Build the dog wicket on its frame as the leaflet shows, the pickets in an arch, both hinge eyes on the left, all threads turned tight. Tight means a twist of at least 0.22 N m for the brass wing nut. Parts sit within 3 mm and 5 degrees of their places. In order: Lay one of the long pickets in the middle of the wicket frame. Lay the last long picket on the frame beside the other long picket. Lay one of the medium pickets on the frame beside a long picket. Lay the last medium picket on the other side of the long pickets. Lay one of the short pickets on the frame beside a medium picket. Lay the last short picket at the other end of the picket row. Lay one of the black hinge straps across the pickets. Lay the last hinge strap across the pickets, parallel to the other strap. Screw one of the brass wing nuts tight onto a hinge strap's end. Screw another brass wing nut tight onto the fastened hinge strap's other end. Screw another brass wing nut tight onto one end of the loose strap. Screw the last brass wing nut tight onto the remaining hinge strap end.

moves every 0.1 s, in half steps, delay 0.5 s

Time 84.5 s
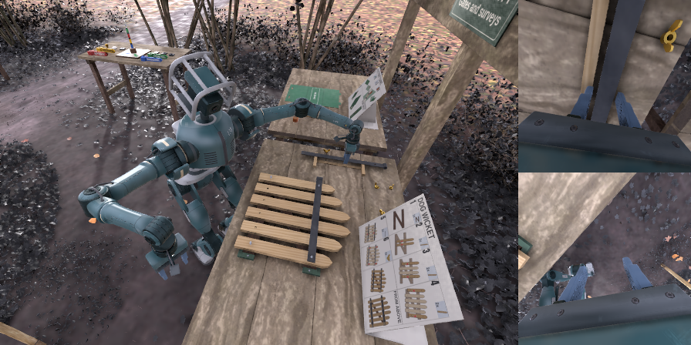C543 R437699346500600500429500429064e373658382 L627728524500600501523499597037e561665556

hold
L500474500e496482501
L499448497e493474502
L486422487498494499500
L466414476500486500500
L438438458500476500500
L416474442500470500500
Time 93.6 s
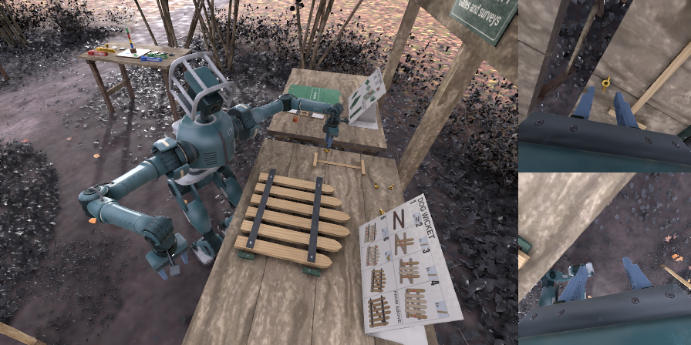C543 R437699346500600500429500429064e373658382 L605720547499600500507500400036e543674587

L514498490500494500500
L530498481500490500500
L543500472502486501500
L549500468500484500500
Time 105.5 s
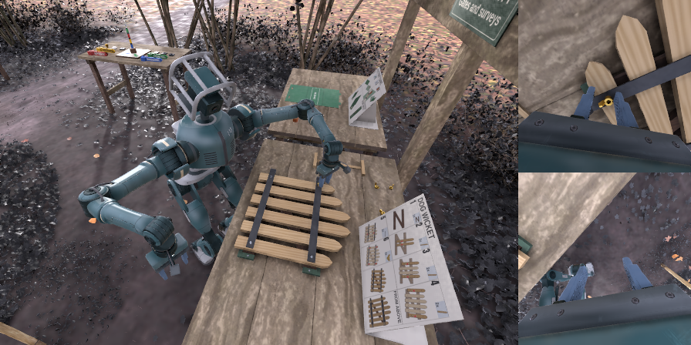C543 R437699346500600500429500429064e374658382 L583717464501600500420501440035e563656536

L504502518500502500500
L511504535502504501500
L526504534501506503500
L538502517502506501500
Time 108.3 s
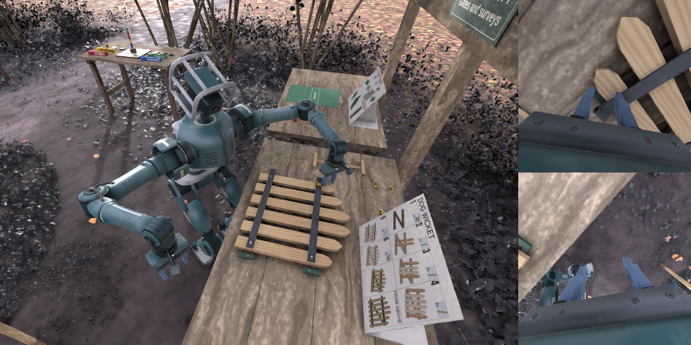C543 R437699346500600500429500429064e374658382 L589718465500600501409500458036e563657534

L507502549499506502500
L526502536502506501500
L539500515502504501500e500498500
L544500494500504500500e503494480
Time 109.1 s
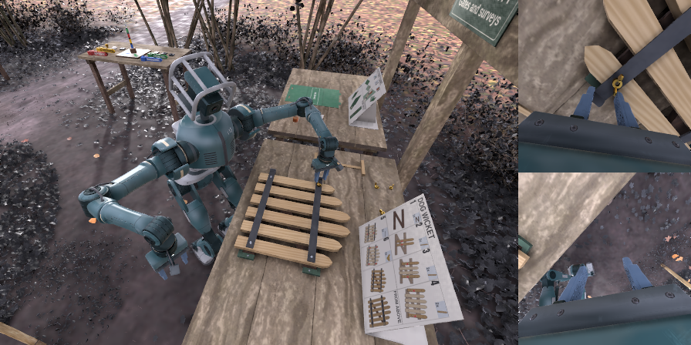C543 R437699346500600500429500429064e373658382 L582718473500600500406500465036e562658545

L493500459
L494500468498500499500
L478502478
L458504488
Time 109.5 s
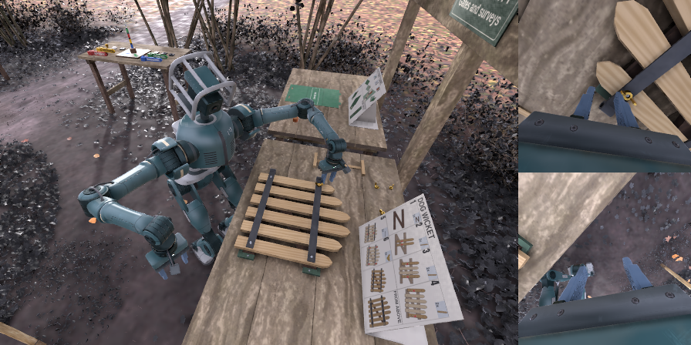C543 R437699346500600500429500429064e373658382 L590718468500600501405500469036e563657537

L458506513
L470508538
L483510543
L490508530
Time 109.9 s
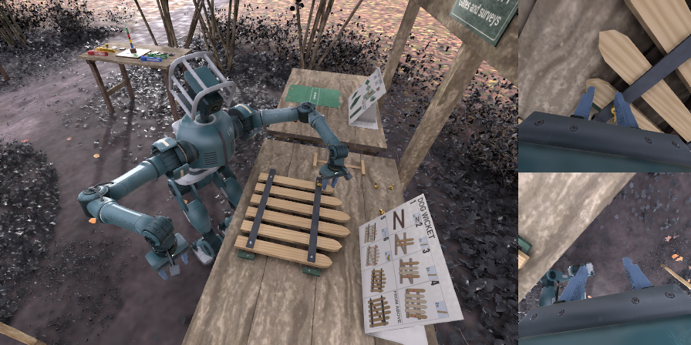C543 R437699346500600500429500429064e373658382 L589718459500600501404500471036e563657529

L495504515
hold
hold
hold
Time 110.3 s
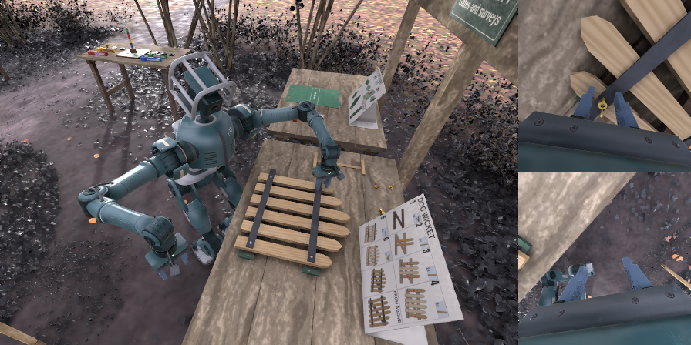C543 R437699346500600500429500429064e373658382 L581720461500600500405501470036e563657533

L500502500500490500500
L500502500502482501464
L500500500502486501500
hold
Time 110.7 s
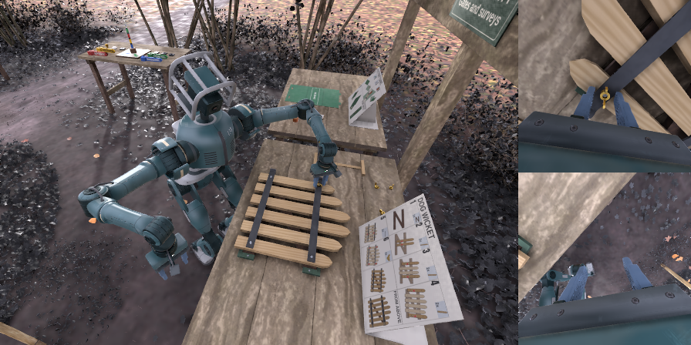C543 R437699346500600500429500429064e373658382 L579721466500600500405500470036e563657538

L500500500
hold
hold
hold
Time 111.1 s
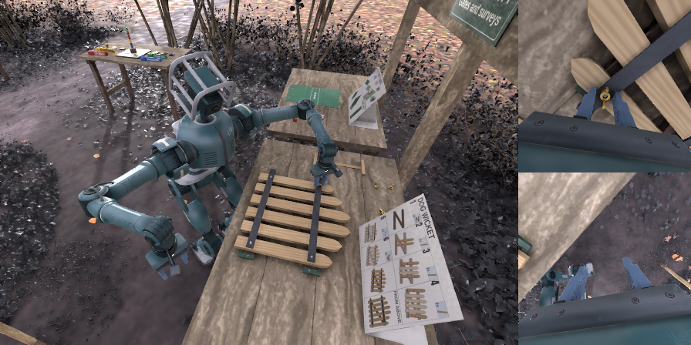C543 R437699346500600500429500429064e373658382 L579721465500600501407500463026e563657538

hold
L502500501500534500500e499498504
L502500501500570500500
L502500501500584500500
L502500501500586500500
L502500501499586502500e499500502
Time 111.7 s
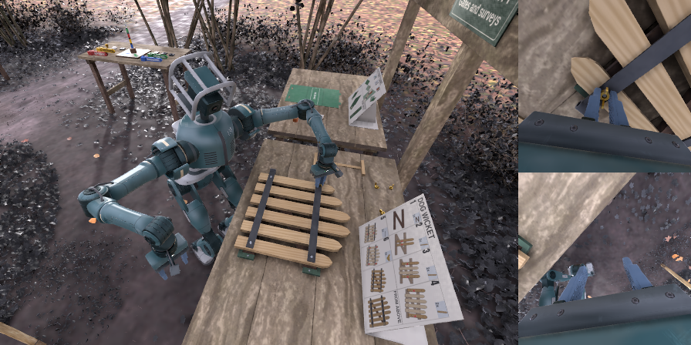C543 R437699346500600500429500429064e373658382 L579721465500600501408500462016e563657537

L502500501499586502500
L502500501500586500500
L502500501500586500500
L502500501500586500500
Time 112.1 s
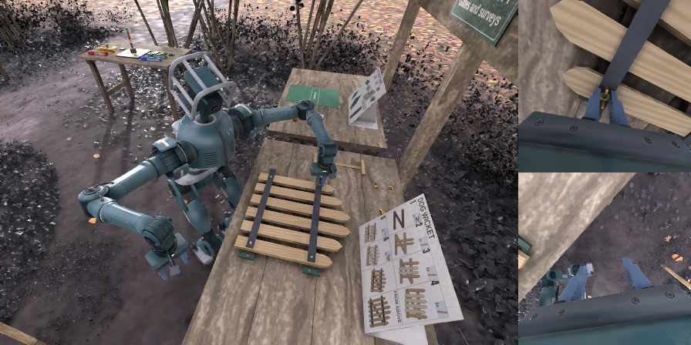C543 R437699346500600500429500429064e373658382 L579721465500600501400500509016e563658537

L502500501500586500500
L502500501500586500500e500500500
L504500501500586500500
L504500499500588500500
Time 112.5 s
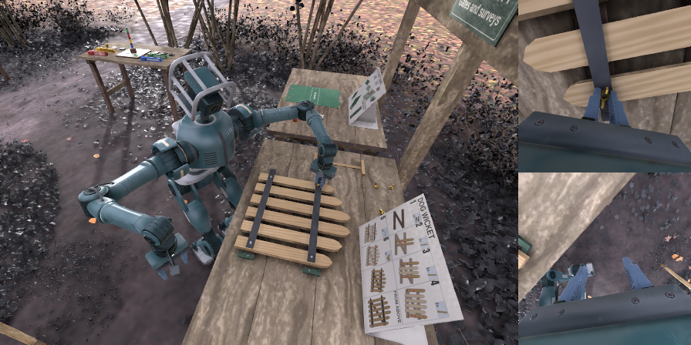C543 R437699346500600500429500429064e373658382 L579721465500600501425499566016e563659538

L503500499500588500500
L501500498498586499500
L500500500500586500500e499498502
L500500500500586500500
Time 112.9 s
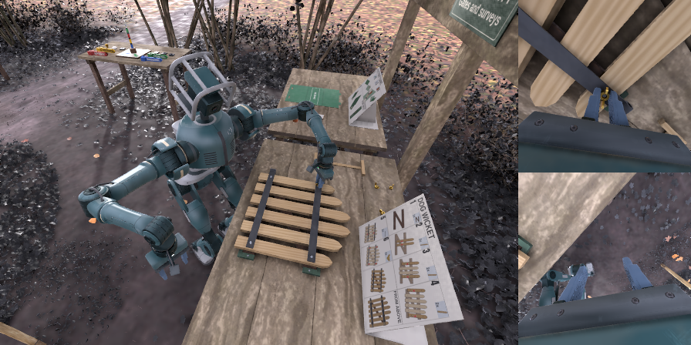C543 R437699346500600500429500429064e373658382 L579721466500600501478499598016e563660538

L499500502500586500500
L499500502500588500500
L500500500500496500500
hold
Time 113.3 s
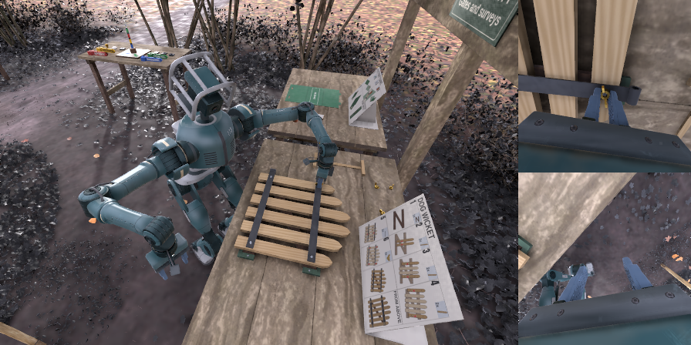C543 R437699346500600500429500429064e374658382 L580721465500600500540500591015e564661538

hold
hold
hold
L500500500500498500521
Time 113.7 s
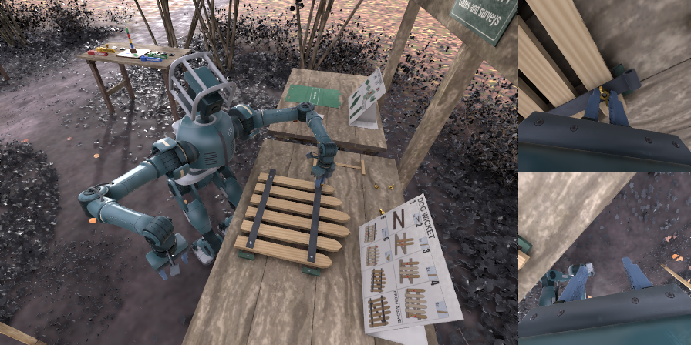C543 R437699346500600500429500429064e373658382 L579721465500600500582500557016e564662538

hold
hold
L500500500500500500500
hold
hold
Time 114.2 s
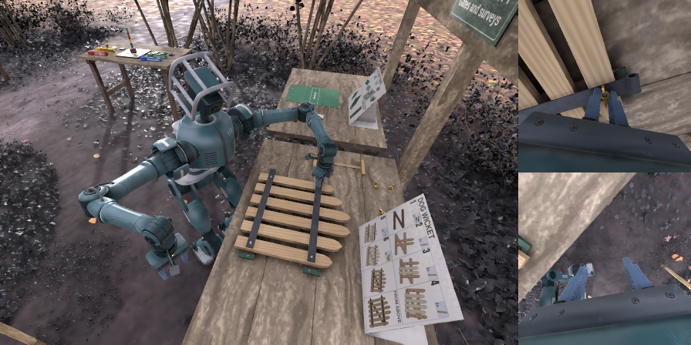C543 R437699346500600500429500429064e373658382 L579721465500600500571500570015e564662538

L500484500
L500468500
L500454500
L500450500
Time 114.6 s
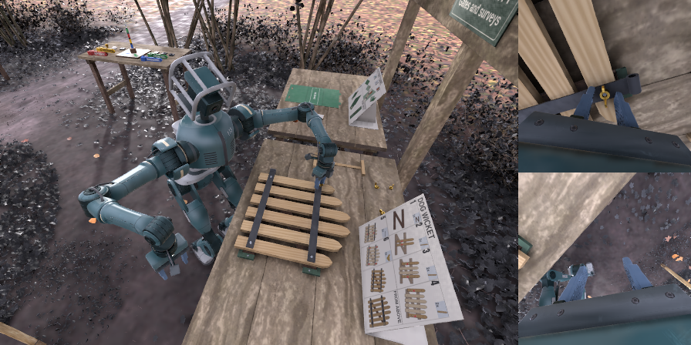C543 R437699346500600500429500429064e373658382 L579721465500600500571500571036e564662538

L500454500e496478501
L500466500e496480499
L500482500
hold
